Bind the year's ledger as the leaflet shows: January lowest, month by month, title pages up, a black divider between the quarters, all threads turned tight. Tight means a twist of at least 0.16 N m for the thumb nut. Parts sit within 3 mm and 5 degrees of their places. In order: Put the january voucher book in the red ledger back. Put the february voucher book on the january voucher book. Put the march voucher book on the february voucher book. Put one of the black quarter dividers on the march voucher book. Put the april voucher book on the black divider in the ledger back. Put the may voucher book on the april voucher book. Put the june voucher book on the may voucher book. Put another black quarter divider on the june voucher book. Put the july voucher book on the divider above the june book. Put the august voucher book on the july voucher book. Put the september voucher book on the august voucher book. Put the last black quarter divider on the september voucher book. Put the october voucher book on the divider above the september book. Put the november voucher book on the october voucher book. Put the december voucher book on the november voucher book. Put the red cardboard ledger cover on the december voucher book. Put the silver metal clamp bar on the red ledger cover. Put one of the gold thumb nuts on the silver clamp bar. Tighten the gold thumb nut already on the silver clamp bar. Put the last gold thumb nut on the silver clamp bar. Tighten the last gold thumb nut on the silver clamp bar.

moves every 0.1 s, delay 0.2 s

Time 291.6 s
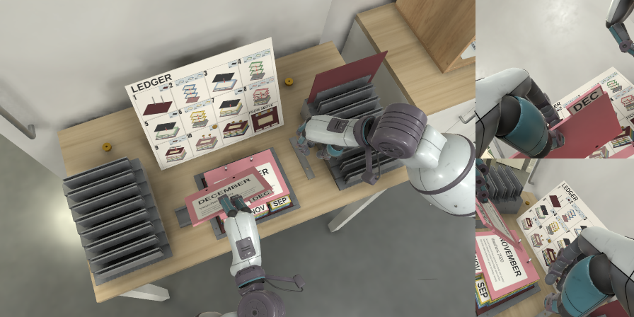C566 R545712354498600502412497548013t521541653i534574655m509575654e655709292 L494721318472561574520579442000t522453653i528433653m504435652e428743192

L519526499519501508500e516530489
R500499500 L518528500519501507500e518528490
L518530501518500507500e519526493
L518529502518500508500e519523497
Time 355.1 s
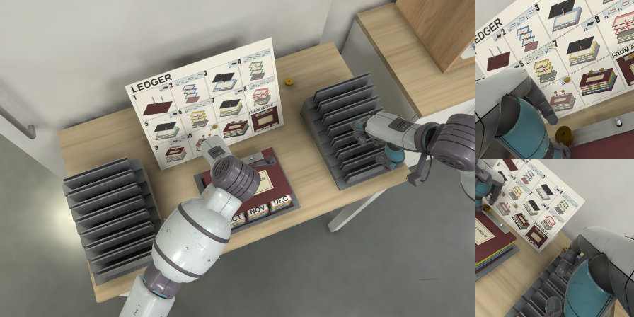C566 R578709350500600500440500580022t524528633i525588635m509554592e683714290 L478750354498600504555504417018t521470654i523417655m509446593e433730237

L531501491500499500500
L545500502
L546500513e529499528
L540500520e528495528
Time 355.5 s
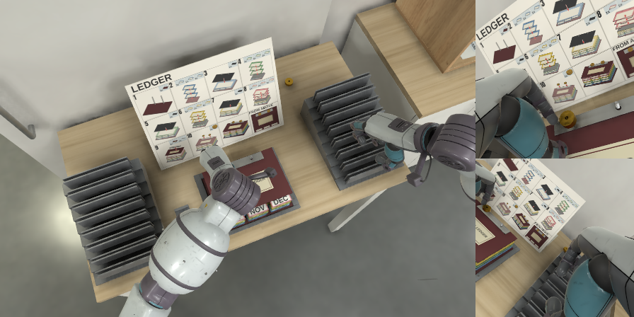C566 R577709350500600500440500580022t524528633i525588635m509554592e683714290 L486750350497600505557505418020t521468654i522410656m509446593e436732238

L521500520499500500500i502516498e519494519
L495499517
L469499508i500501500
L455501498
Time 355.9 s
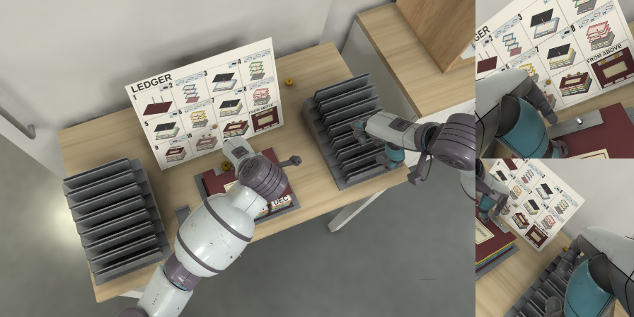C566 R578709351500600500440500580022t524528633i525588635m509554592e683714290 L496750357497600503557504418016t521468654i523417655m509446593e443731246

L454500487i500498500e471500475
L464500480e472500474
L483500480501499500500t497494498
L508500483500499500500t499498499
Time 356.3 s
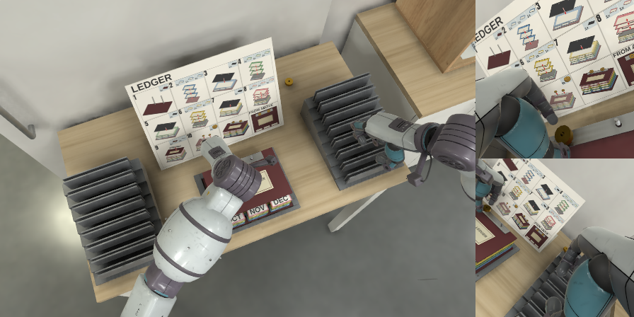C566 R578709350500600500440500580022t524528633i525588635m509554592e683714290 L478750354498600504557504418018t522470654i523416655m509446593e434730237

L531500492
L545500503t500501500
L545500514e529499528
L539501520500500500500e528495527
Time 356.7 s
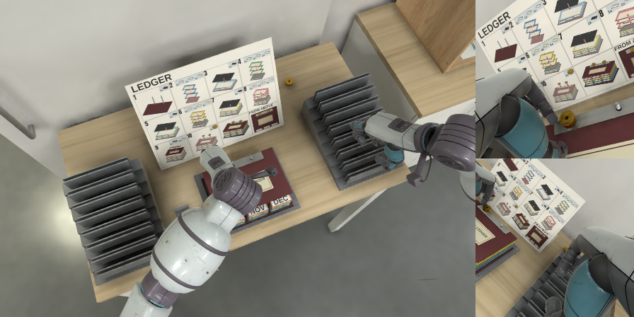C566 R578709350500600500440500580022t524528633i525588635m509554592e683714290 L486749350497600504558505419020t521468653i522409655m509446593e436732239

L521501520500500500500i502516499
L495498517
L469499508i500502500
L454500497500499500500i500499500
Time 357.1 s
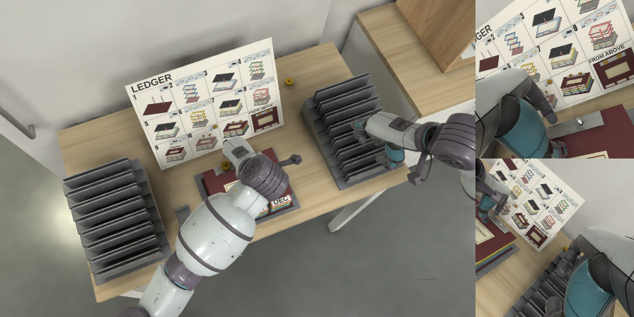C566 R578709351500600500440500580022t524528633i525588635m509554592e683713290 L495750358497600504558505419016t521469653i523417655m509446593e444730246

L454501486e471500475
L465500480e472500474
L485500479t499493499e482502481
L508499483t500498500e496504493
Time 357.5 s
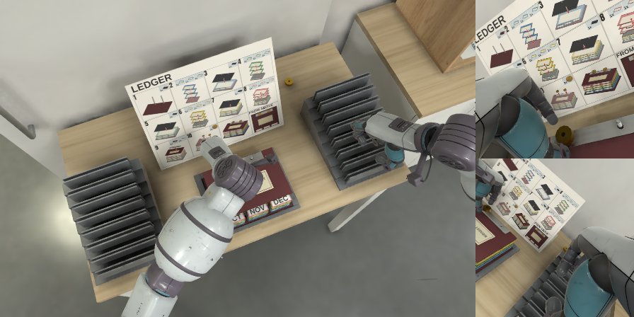C566 R578709350500600500440500580022t524528633i525588635m509554592e683714290 L478750354497600504559505420018t521470653i523416655m509446593e434730238

L531500493500499500500e511504509
L544501504e524503522
L545501515e530500528
L539501521e530497527
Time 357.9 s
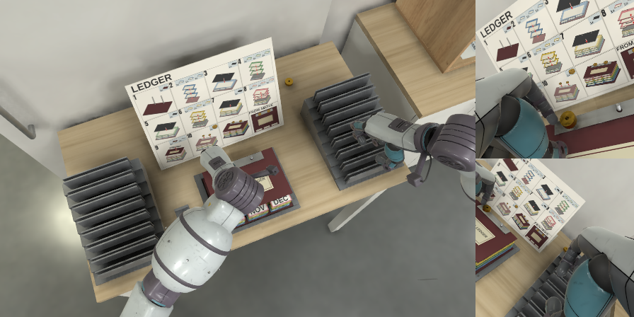C566 R578709350500600500440500580022t524528633i525588635m509554592e683714290 L486749350497600504560505420020t521468653i522410655m509446593e437732239

L521501521499500500500i502515499e520496519
L494498517e505495507
L469499506i500501500e487497492
L454500496e475498480
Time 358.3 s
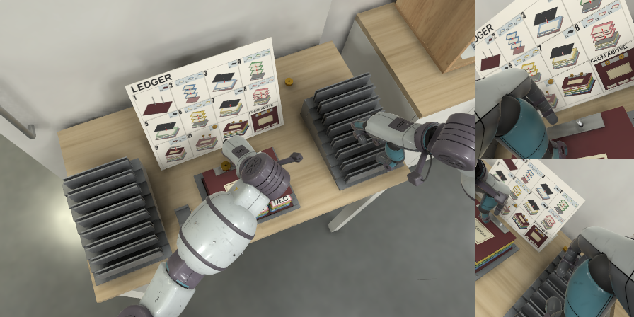C566 R578709351500600500440500580022t524528633i525588635m509554592e683714290 L496750358497600503560505421017t521468653i523416655m509446593e445731247

L454501485e471501474
L465500479i500499500e473502473
L485501479500499500500t498494499
L508499484
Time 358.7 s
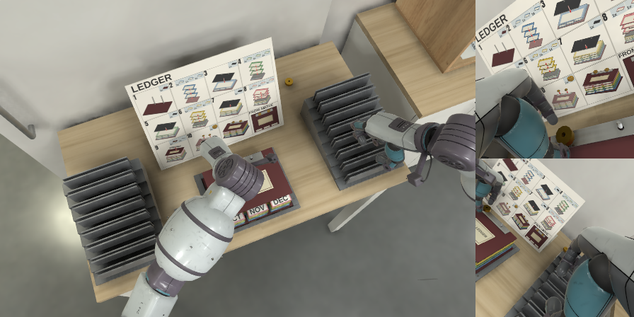C566 R578709350500600500440500580022t524528633i525588635m509554592e683714290 L478750353497600504561505421018t522470654i523416655m509446593e434730238

L531500494
L545500504
L546501515500499500500e530499528
L538501522i501507499e528495527
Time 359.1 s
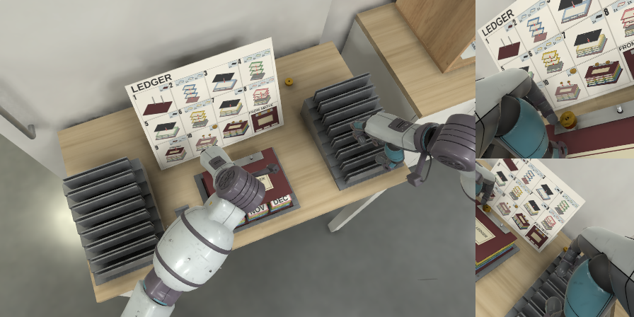C566 R578709350500600500440500580022t524528633i525588635m509554592e683714290 L485749350497600504561505421017t521468653i523415655m509446593e435732237

L519501521i502517498
L497498517
L489499510i500501500
hold
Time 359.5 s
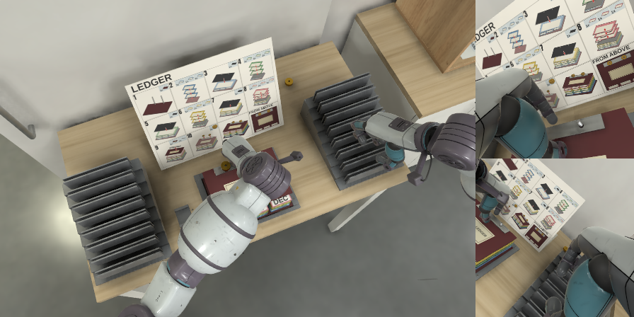C566 R578709351500600500440500580022t524528633i525588635m509554592e683714290 L495750359497600503562505422016t521468653i523418654m509446593e445730248

hold
Li500499500
hold
hold
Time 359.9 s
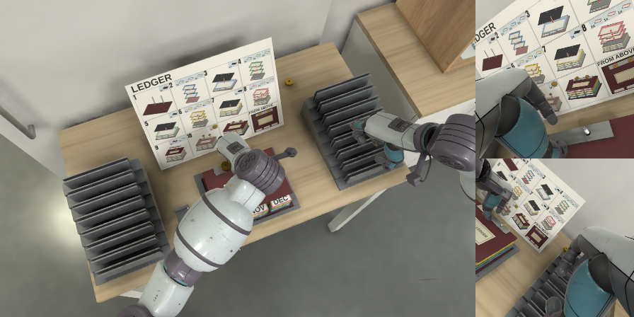C566 R578709350500600500440500580022t524528633i525588635m509554592e683714290 L493750359497600504562505422016t521468653i523416655m509446593e445730247

L479500496500499500500
L460500491
L454500483499499500500e470499475
L465500478e473499475
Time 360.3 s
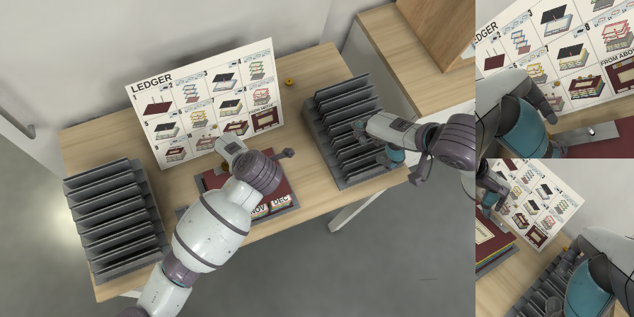C566 R578709351500600500440500580022t524528633i525588635m509554592e683714290 L486750358497600504563505422019t522470654i523416655m509446593e441730244

L484499479500499500500e483501483
L509500483t500499500
L532501494
L544500506
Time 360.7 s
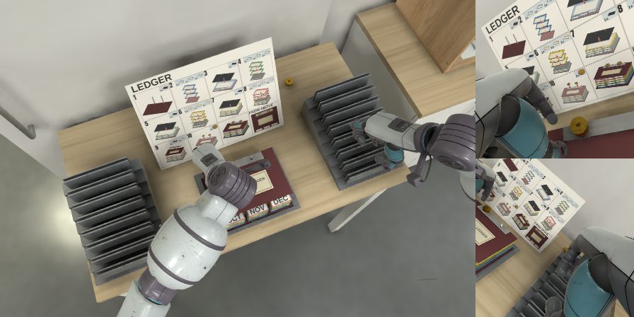C566 R577709350500600500440500580022t524528633i525588635m509554592e683714290 L479749349497600504564505423017t521468653i523416655m509446593e434731236

L545500517499499500500e531497529
L538500523
L519500522i502516499
L494499516i501508499
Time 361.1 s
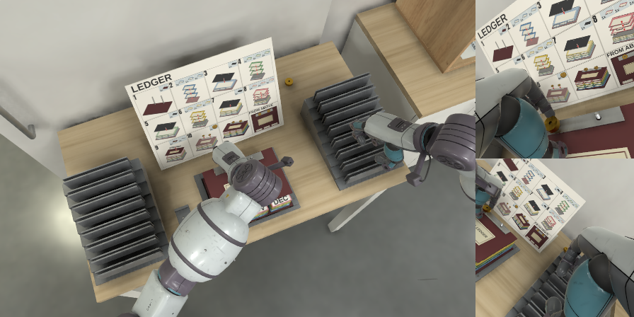C566 R577709351500600500440500580022t524528633i525588635m509554592e683714290 L492749354497600503565504424022t521468653i521405656m509446593e441732243

L469499505501499500500i500502500
L455500494i499499500e474499480
L454501483e469500474
L465501477i500499500e472502474
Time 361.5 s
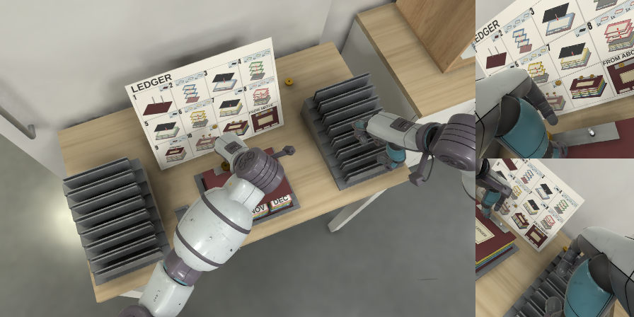C566 R578709351500600500440500580022t524528633i525588635m509554592e683714290 L489749359497600503565504424016t521468653i523417655m509446593e445730247

L486500478t499494499
L510500484500499500500t500498500
L532500496
L544501507
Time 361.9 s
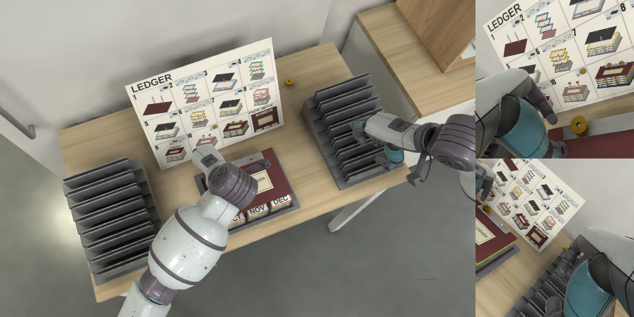C566 R577709350500600500440500580022t524528633i525588635m509554592e683714290 L478749350497600504565505424017t521468653i523416655m509446593e434731237

L545500518e531496529
L538500523
L519500522i502516499
L493499516500500500500i501508499
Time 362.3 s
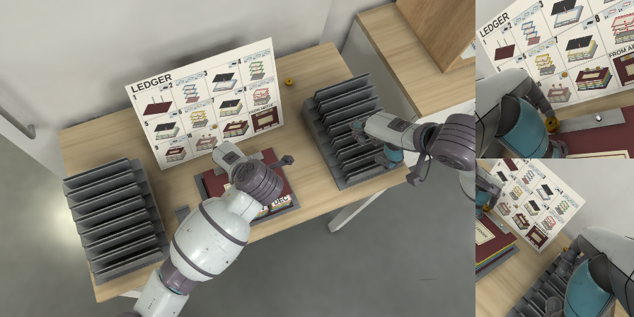C566 R577709351500600500440500580022t524528633i525588635m509554592e683714290 L494750355497600503566504425019t521468654i522411655m509446593e445731247

L468499505500499500500i500501500
L455500493e474498480
L456500482e469500474
L466500476i500499500e472503473
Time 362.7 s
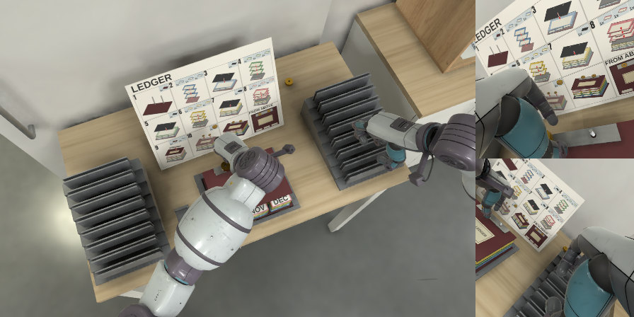C566 R578709351500600500440500580022t524528633i525588635m509554592e683714290 L486749358497600503566504425018t523470654i523417655m509446593e442730245

L487501478500499500500t498494499e483505482
L510500484
L532500496t500500499
L544500508
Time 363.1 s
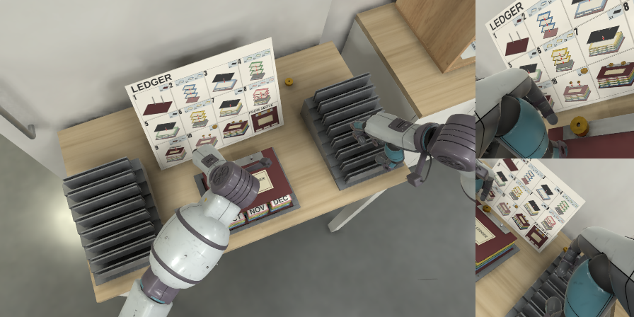C566 R577709350500600500440500580022t524528633i525588635m509554592e683714290 L479749349497600503567504426016t521468654i523416655m509446593e435731238

L544500519e531497528
L537501525500500500500e530494527
L518501523500500500500i502516498e519494518
L493499516
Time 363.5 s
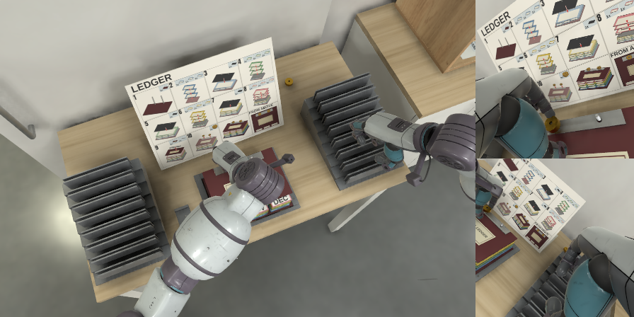C566 R577709351500600500440500580022t524528633i525588635m509554592e683714290 L494750355497600503568504426019t521468653i522411655m509446593e446731247

L468499503i500501500
L455499492
L456500481500499499500e469501473
L468500476t499498500
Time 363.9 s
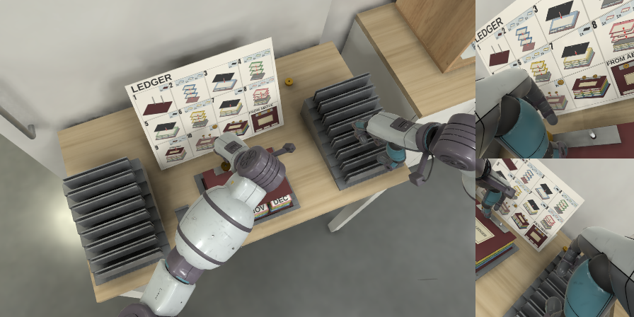C566 R578709351500600500440500580022t524528633i525588635m509554592e683714290 L488749359496600503568504427017t521468653i523417655m509446593e446730248

L488500478t498494500
L511501484
L531500497500499501500t500499500
L543501509e526500524
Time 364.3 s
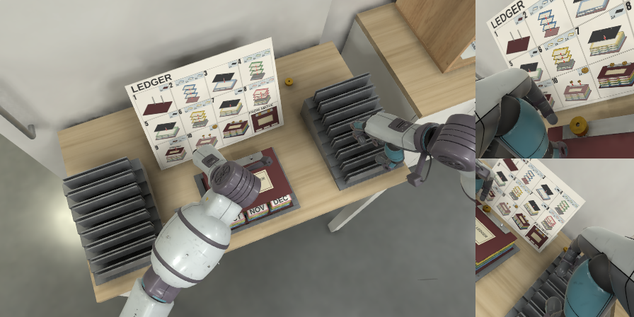C566 R577709350500600500440500580022t524528633i525588635m509554592e683714290 L479749349498600503568504427016t521468653i523416655m509446593e435731238

L543500520e531496529
L536500525t500501500e530494527
L518501523i502516498e519495517
L493499516500500500500e503495505
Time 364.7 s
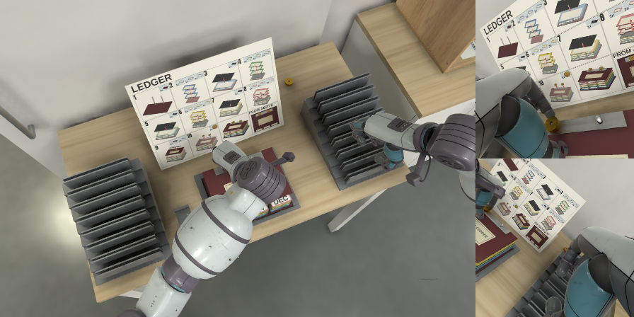C566 R577709351500600500440500580022t524528633i525588635m509554592e683714290 L494750356497600503569504428019t521468653i522411655m509446593e446731248

L468499503i500501500e485498490
L455499491501499499500e473500479
L456501480i500498500e468503472
L467501474
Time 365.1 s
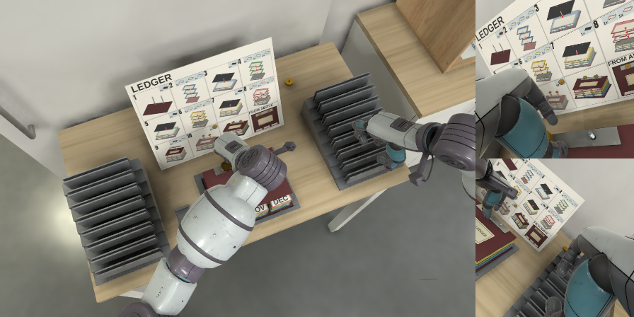C566 R578709351500600500440500580022t524528633i525588635m509554592e683714290 L486749358497600503570504428018t522470654i523417655m509446593e443729246

L488501477t499494499i500499500
L511500485
L532500498499499500500t500499500
L543501510e527499525
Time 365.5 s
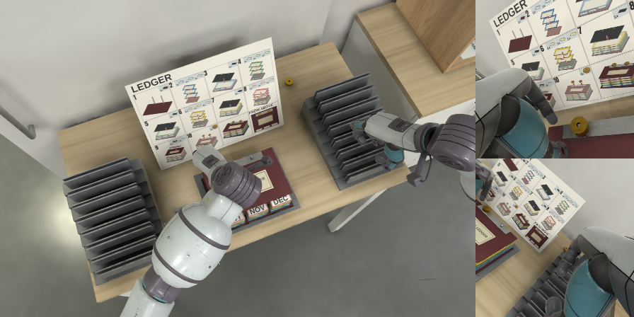C566 R577709350500600500440500580022t524528633i525588635m509554592e683714290 L480749349497600504570505429017t522468653i523416655m509446593e436732238

L543500520e531495529
L535500526500500500500i501507499e530494527
L517500523i502516499e519494517
L492499515
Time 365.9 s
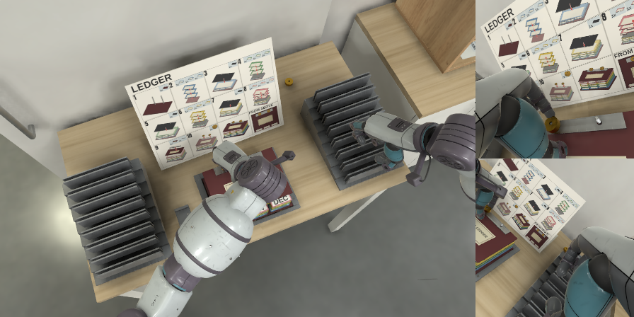C566 R577709351500600500440500580022t524528633i525588635m509554592e683714290 L493749354497600503571504430022t522468653i521404656m509446593e444731245

L468499502i500502500
L455501490501499500500i500499500
L456500480
L468500475e471502474
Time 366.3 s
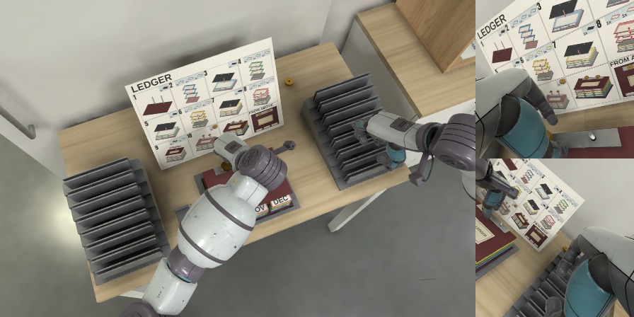C566 R578709350500600500440500580022t524528633i525588635m509554592e683714290 L486749358497600503571504430018t523470654i523417655m509446593e443730246

L488500477t497494499
L511500484t499498500
L532500498499499500500
L543501511t500501500
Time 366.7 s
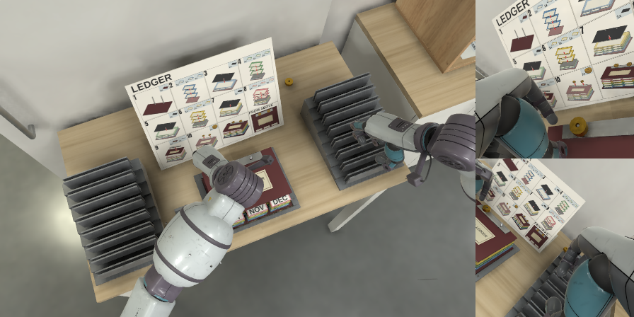C566 R577709350500600500440500580022t524528633i525588635m509554592e683714290 L480749349497600504572505430016t521468653i523416655m509446593e436732239

L543500522e533496530
L536500528e530492527
L519500526i502515498e519492518
L498500517500500500500i501511498
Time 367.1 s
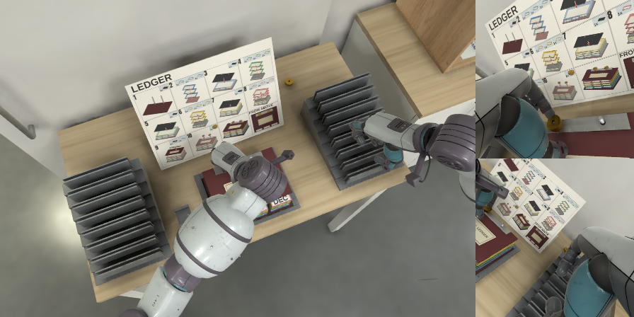C566 R577709350500600500440500580022t524528633i525588635m509554592e683714290 L494749356497600503573504432021t521469653i522409656m509446593e447731249

L489500508i500502500
hold
Li499498501
L500500500i500499500
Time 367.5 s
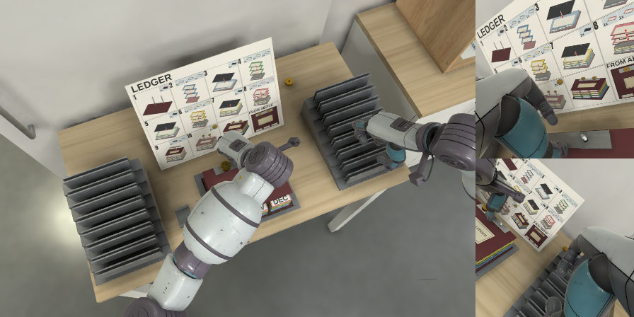C566 R578709350500600500440500580022t524528633i525588635m509554592e683714290 L493749360497600502573504432016t521469653i523417654m509446593e450729251

hold
hold
L500499500
hold
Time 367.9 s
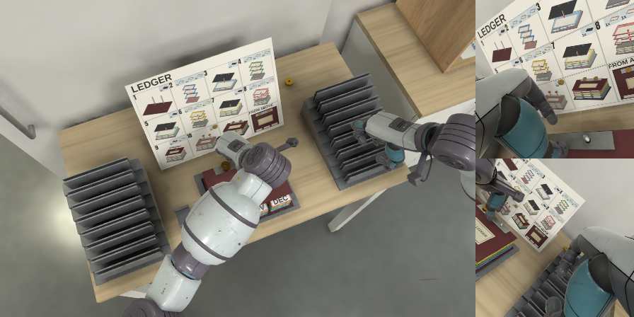C566 R578709351500600500440500580022t524528633i525588635m509554592e683714290 L493749360497600503573504432017t521469653i523416655m509446593e449729251

hold
L501500500
hold
hold
L480501493
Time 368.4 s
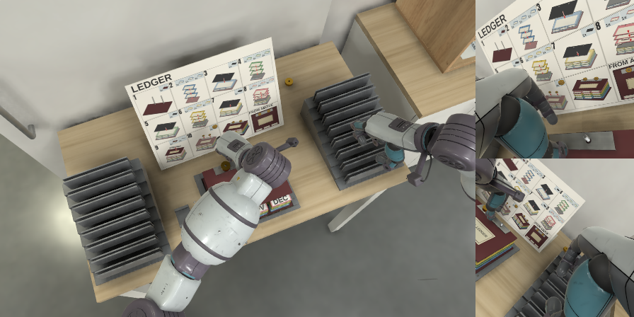C566 R578709350500600500440500580022t524528633i525588635m509554592e683714290 L493749360497600503573504432017t521469653i523416655m509446593e449729251

L461501486e472502478
L455501478e465502471
L467500473
L488501476t499494499
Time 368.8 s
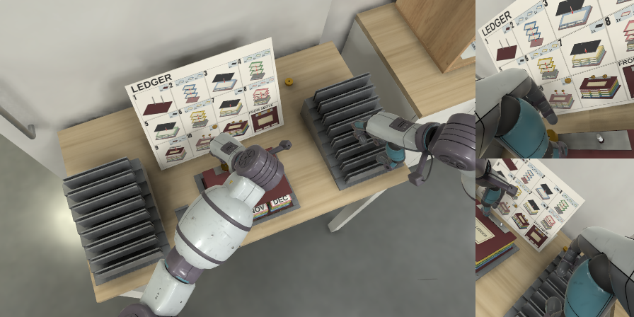C566 R578709351500600500440500580022t524528633i525588635m509554592e683714290 L484749357497600503573504432022t523473654i523416655m509446593e441730244

L510501486t500498500
L523500506
L525500521
L517500519
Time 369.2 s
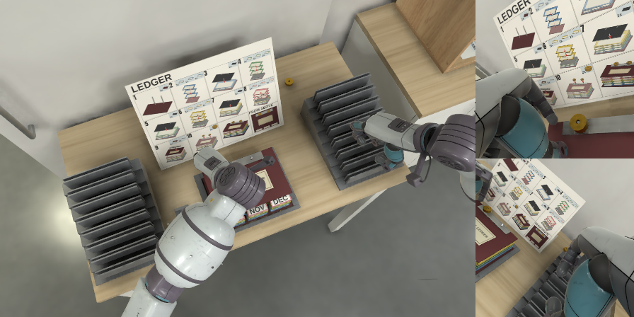C566 R577709350500600500440500580022t524528633i525588635m509554592e683714290 L481749349497600503573504432017t521468653i523416655m509446593e438732241

L506500508500499500500
L499500500
hold
hold
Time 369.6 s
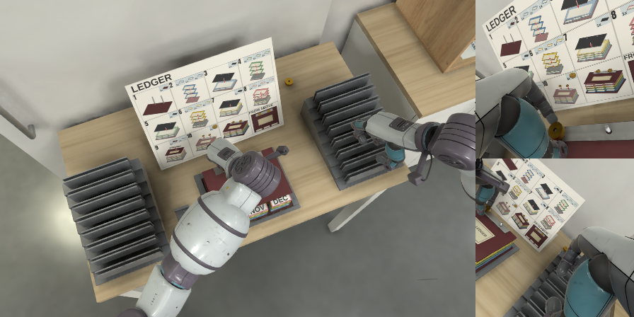C566 R578709351500600500440500580022t524528633i525588635m509554592e683714290 L487750355497600502573504432017t521468653i523416655m509446593e443731245

hold
hold
L500501501
L500500501
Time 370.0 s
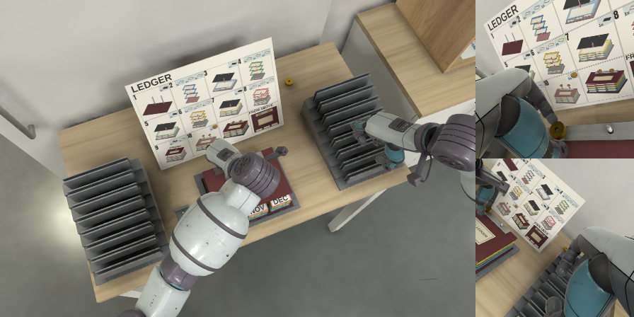C566 R578709351500600500440500580022t524528633i525588635m509554592e683714290 L486750355497600503574504432017t521468653i523416655m509446593e443731245

hold
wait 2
Lt500496500i500503500
L499501501t500495500i500505500
Lt500495500
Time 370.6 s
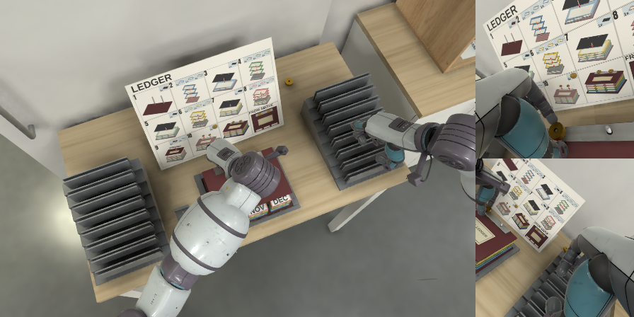C566 R578709350500600500440500580022t524528633i525588635m509554592e683714290 L486750355497600503574504432017t521468653i523416655m509446593e443731245

Lt500495500i501505500
Lt500500499i500501500
Lt501490497i502510497m500500498
Lt502480493i503521493m500501496
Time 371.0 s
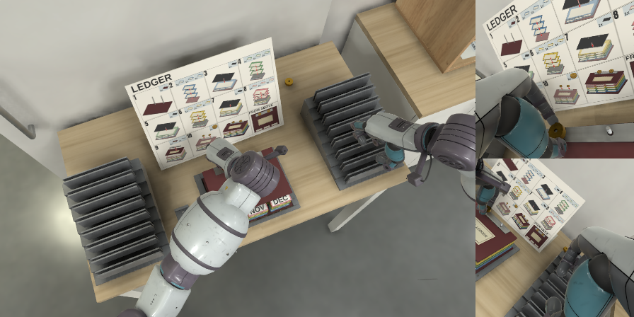C566 R578709350500600500440500580022t524528633i525588635m509554592e683714290 L486750355497600503574504432009t522463653i523420655m509446593e443731245

Lt503472490i505528489
Lm500500496
Lm500500496
L501499500500502501500m500500496e496496499
L501498500500507501500m500500496
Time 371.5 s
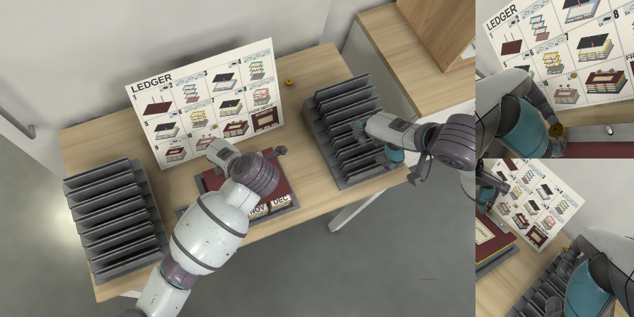C566 R578709350500600500440500580022t524528633i525588635m509554592e683714290 L486750355497600503574504433007t522461652i524421654m509446588e443731245

L501498500501513500500
L501498500501517500500i504527490m500500496
L501498500500518500500
L501498500500514500500t499474491m500500497
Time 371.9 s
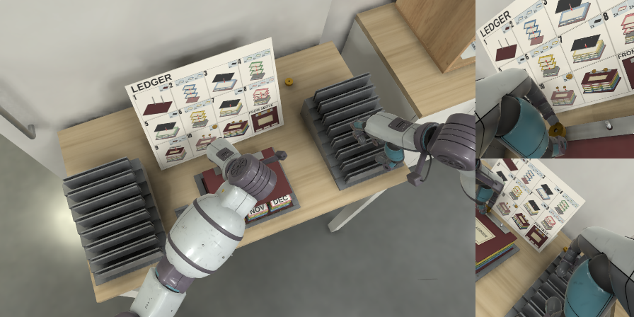C566 R577709351500600500440500580022t524528633i525588635m509554592e683714290 L486750355496600504565505424007t524461653i524421654m509446584e441730244

L501498501500510499500m500499498
L502498501501507499500
L502498500501507499500
L501500500500498500500t497474491m500499499
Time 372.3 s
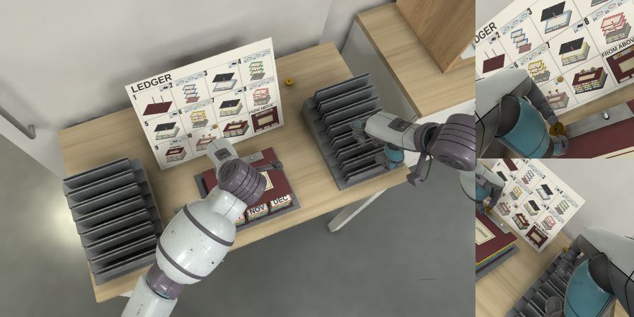C566 R577709350500600500440500580022t524528633i525588635m509554592e683714290 L486750355497600504551505414008t526461653i523421655m509445580e436730240

hold
hold
hold
hold
